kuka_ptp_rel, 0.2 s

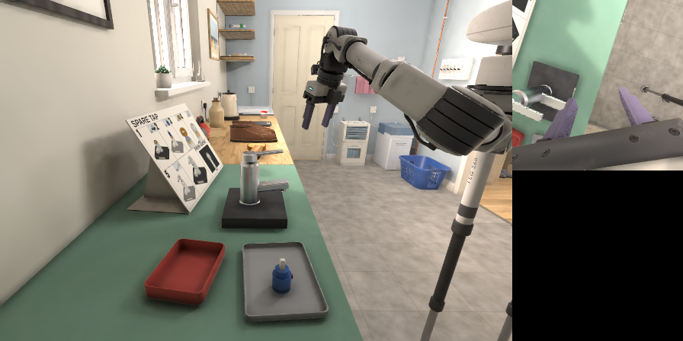R joints -52 97 61 118 73 95 -15, 653 -96 242, 16 -24 -96, -82 -57 0, 65. Torso joints 670. Camera 766 718 383, 7 -94 -34, -100 -8 1

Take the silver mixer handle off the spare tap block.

PTP_REL {A1 -1.29, A2 0.21, A3 2.46, A4 -4.39, A5 4.05, A6 -1.60, A7 -3.75}
